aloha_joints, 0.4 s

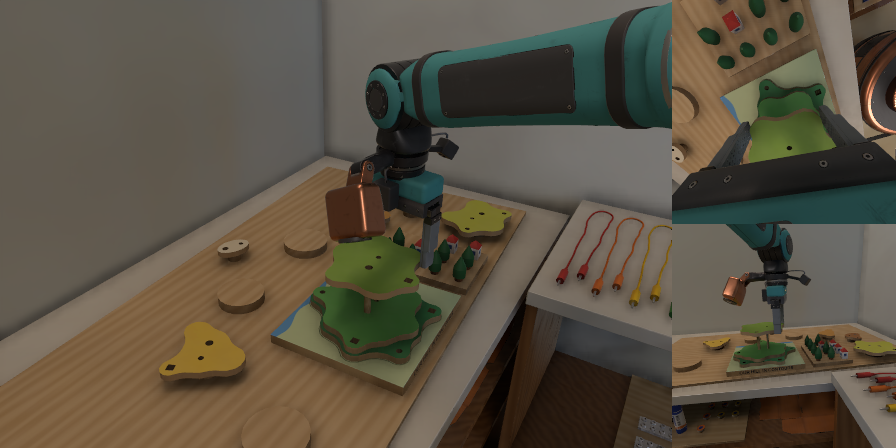R joints 5 6 101 0 72 -109, 709 -53 81, 0 0 -100, -97 -24 0, 94. Camera 184 407 503, 73 -49 -49, -56 -83 -1
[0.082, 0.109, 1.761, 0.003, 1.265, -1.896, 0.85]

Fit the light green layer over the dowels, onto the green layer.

[0.081, 0.113, 1.765, 0.002, 1.260, -1.904, 0.76]
